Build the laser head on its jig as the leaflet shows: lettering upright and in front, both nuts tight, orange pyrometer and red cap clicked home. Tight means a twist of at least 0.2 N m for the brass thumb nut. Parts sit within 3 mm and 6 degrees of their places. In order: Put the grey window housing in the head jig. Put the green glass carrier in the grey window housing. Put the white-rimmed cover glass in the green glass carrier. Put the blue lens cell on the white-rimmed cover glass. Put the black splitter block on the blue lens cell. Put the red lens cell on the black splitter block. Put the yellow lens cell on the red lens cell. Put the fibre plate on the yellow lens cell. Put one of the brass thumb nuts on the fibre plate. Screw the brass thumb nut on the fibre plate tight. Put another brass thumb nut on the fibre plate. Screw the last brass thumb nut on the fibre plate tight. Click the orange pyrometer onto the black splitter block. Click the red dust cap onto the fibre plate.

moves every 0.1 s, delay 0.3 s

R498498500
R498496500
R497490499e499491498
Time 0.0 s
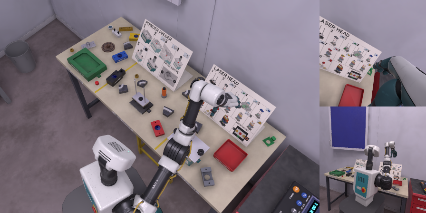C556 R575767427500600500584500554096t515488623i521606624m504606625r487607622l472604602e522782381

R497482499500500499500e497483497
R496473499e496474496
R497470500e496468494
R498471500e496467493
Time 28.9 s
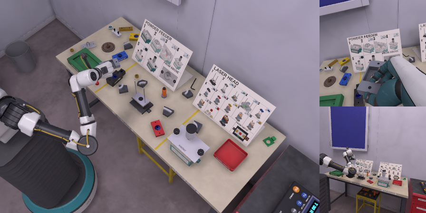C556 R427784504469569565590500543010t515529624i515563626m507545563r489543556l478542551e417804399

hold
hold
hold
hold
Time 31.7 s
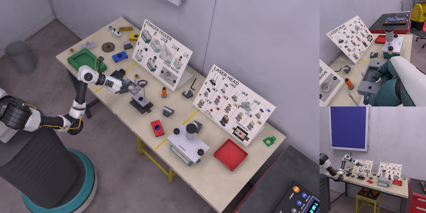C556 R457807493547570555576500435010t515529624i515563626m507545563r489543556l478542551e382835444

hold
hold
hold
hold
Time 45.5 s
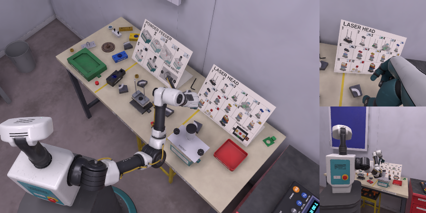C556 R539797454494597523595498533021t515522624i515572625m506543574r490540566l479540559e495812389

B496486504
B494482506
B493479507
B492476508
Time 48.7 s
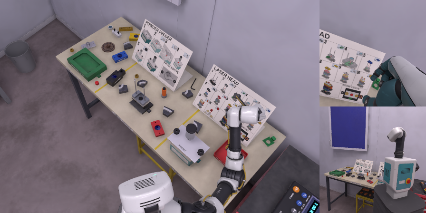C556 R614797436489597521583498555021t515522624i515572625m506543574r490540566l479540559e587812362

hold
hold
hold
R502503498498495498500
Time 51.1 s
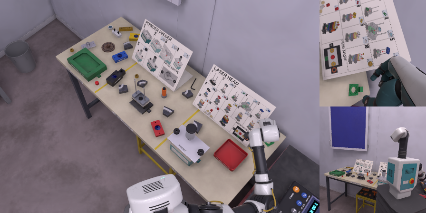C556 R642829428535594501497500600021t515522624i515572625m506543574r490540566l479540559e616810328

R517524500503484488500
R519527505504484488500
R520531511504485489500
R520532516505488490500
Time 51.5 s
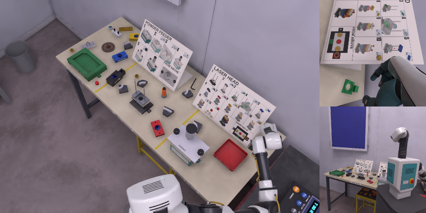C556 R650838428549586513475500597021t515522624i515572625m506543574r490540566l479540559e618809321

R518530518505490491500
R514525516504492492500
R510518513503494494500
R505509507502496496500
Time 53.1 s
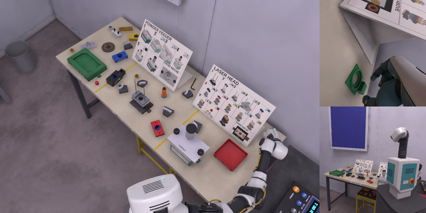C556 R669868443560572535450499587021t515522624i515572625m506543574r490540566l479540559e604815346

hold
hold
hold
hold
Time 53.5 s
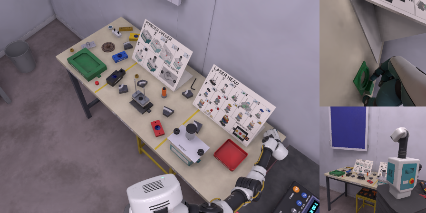C556 R670872444560572535450500587021t515522624i515572625m506543574r490540566l479540559e603813350

R497496498
hold
hold
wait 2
Rt500505500i499496500
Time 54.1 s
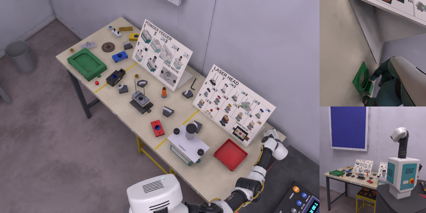C556 R670871444560572535450500587021t515521624i515572625m506543574r490540566l479540559e603813349

hold
Rt500505500i500495500
Rt500504500i500495500
Rt500504500i500495500
Rt500504500i500495500
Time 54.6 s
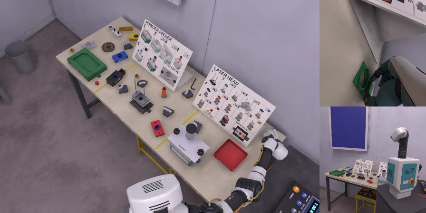C556 R670871444560572535450500587016t515525624i515570625m506543574r490540566l479540559e603813349

Rt500504500i500495500
Rt500502499i500496499r500500499
Rt501508497i502491497m500500498r500500498l500500499
Rt501514495i502486495m500500497r500500497l500500497
Rt501516495i502486495r500500497
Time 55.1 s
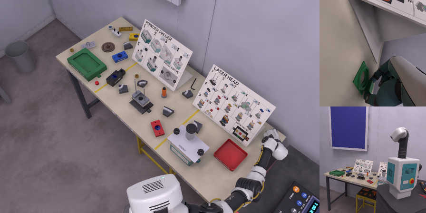C556 R670871444560572535450500587010t515529625i515565626m506543574r490540566l479540559e603813349

Rm500500497r500500497
Rt501515496m500500497r500500497l501501498
Rm500500497r500500497l501501498
Rm500500497r500500497l501501498
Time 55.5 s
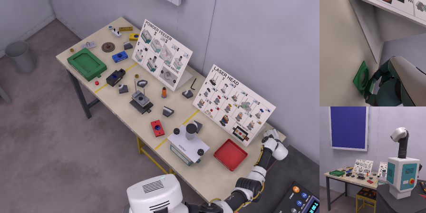C556 R670871444560572535450500587009t515530624i515563625m506543571r490540563l479540557e603813349

R498495498m500500497r500500497l500500498
R496486496
R495475493500501500500i502486496m500500497r500501497l500500498
R491467488500502500500
R486464484500504500500
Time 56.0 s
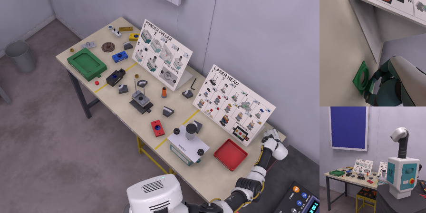C556 R670871444560572535450500587009t515530624i515564625m506544567r490540560l479541554e603813349

R482461481500505500500m500501498r499501499l500501499
R479457477500507500500
R476456475500509500500
R474457475500513500500t501514496r500502499
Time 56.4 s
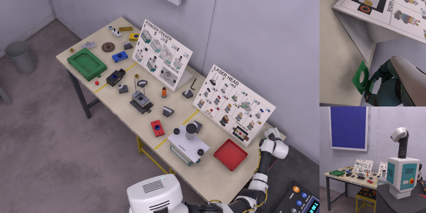C556 R667860440561572533453500588008t515530624i515564625m506544565r490541557l479541552e607817336

R474460476500516501500
R476464478501518500500
R478466479500519500500
R478467479500520500500
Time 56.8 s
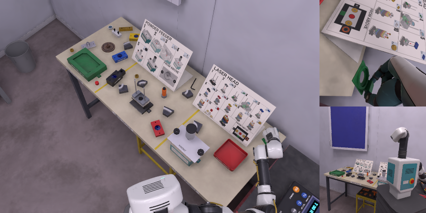C556 R657842429566572523467500594009t515530624i515564625m506545563r490542556l478542551e618811317

R479466479500521500500
R479468479500520500500
R479467480499520500500
R478467480499520500500
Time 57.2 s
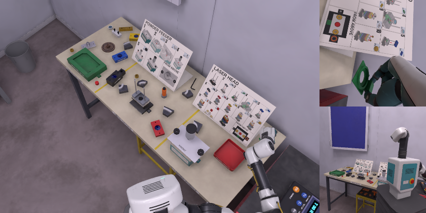C556 R650830420569572508489499599009t515530624i515564625m506545563r490543556l478542551e621807314

R476466486499519500500
R473465496499517500500
R469464506499514501500
R464463513499513501500
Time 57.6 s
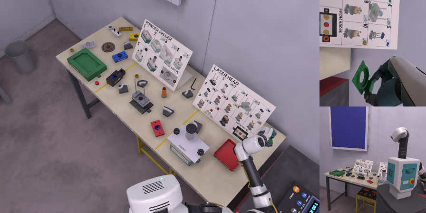C556 R641818411569572490516499599009t515530624i515564625m506545563r490543556l478542551e615814321

R461464517498513500500
R458472518498513500500
R458483518498513500500
R463491515499512500500
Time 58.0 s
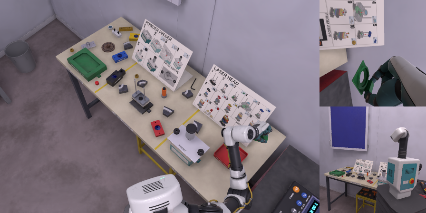C556 R628802412564573475539498592009t515530624i515564625m506545563r490543556l478542551e583825355

R470495512499509499500
R483498506500505499500
R493499502
hold
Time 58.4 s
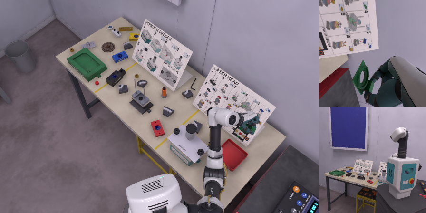C556 R614797418559572464553500585009t515530624i515564625m506545563r490543556l478542551e566821368

R499498499
hold
hold
hold
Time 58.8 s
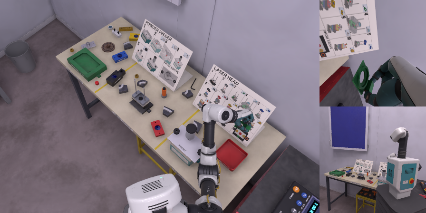C556 R610797419558572461556500583009t515530624i515564625m506545563r490543556l478542551e560820370

R499499500
hold
hold
hold
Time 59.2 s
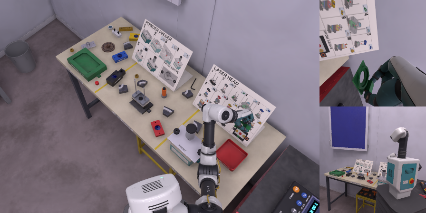C556 R610797420558572461556500583009t515530624i515564625m506545563r490543556l478542551e560820370

hold
B501504498
B504512496
B507521494
B510529491
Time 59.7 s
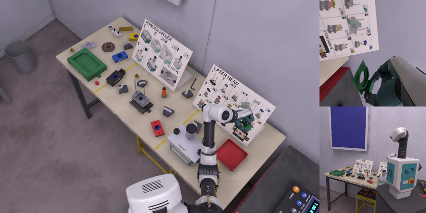C556 R610797420557572461556500583009t515530624i515564625m506545563r490543556l478542551e560820370

B513537488
B515543486
B517548484
B519554482
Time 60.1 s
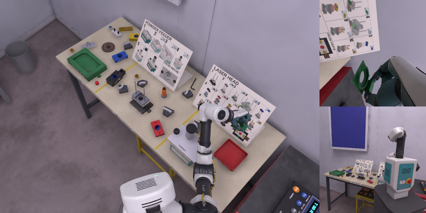C556 R604797420557572460558500582009t515530624i515564625m506545563r490543556l478542551e552820372

B521558481
B522561480
B523564479
B523564479
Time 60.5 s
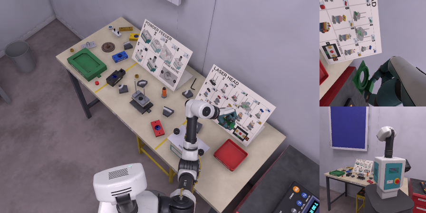C556 R586797423554572457562500578009t515530624i515564625m506545563r490543556l478542551e530820378

B524566478
R499499499 B523564479
B522563479
B521559481
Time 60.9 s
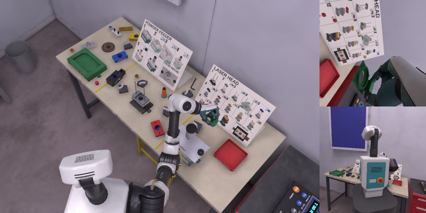C556 R565797428552572453567500574009t515530624i515564625m506545563r490543556l478542551e507820387

B519554482
B518550483
B516544486
B513538488
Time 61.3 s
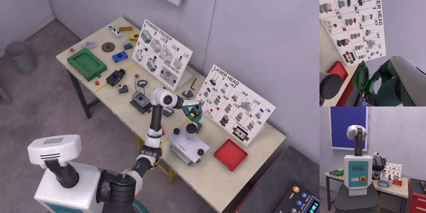C556 R546797434549572450572500570009t515530624i515564625m506545563r490543556l478542551e486820395

B510530490
B508523492
B505516495
B502507498
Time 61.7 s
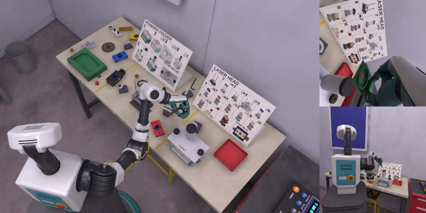C556 R533797439547572448575500567009t515530624i515564625m506545563r490543556l478542551e472820402

B502504499
B503509497
B506517494
B509526491
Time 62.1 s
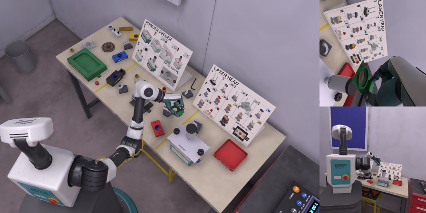C556 R528797440546572448575500566009t515530624i515564625m506545563r490543556l478542551e469820404

B511534489
B513541487
B516547485
B518551484
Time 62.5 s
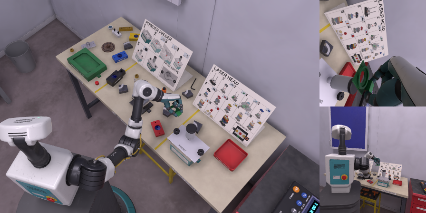C556 R525797441545572447577500564009t515530624i515564625m506545563r490543556l478542551e463820407

B520557482
B521560481
B522562480
B522564479
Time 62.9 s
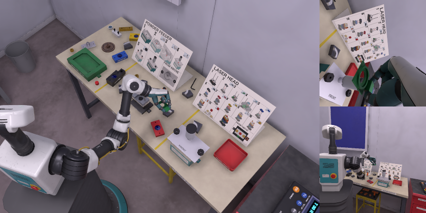C556 R510797447543572445579500561009t515530624i515564625m506545563r490543556l478542551e447820416

B523566478
B523565479
B522563480
B521561480
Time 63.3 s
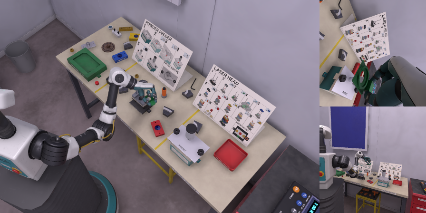C556 R489797458539572442583500555009t515530624i515564625m506545563r490543556l478542551e422820432

B520558481
B518554483
B516548485
B514542486
